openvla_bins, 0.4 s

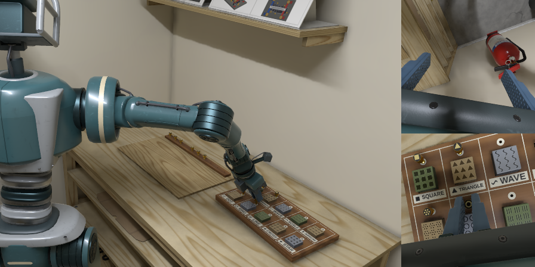R 187 209 1403, 37 70 62, 56 36 -75, 12. L -638 -278 1312, -5 91 41, -100 -2 -8, 110. Base. Camera 1688, 5 -91 -41

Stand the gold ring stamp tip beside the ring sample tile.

128 131 129 128 128 128 56 128 128 128 128 128 128 255 128 128 128
